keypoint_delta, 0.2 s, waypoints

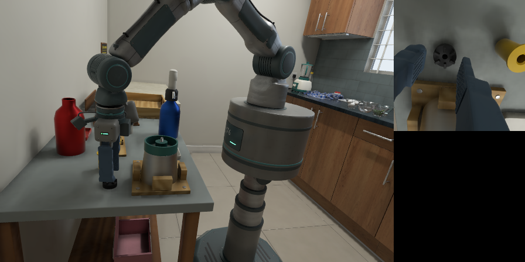R -190 307 563, 0 100 9, -12 -9 99, 45. Base. Camera 1171, 4 31 95, 99 -12 0

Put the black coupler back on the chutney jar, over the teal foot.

R499519500500499500501499500 B500500500
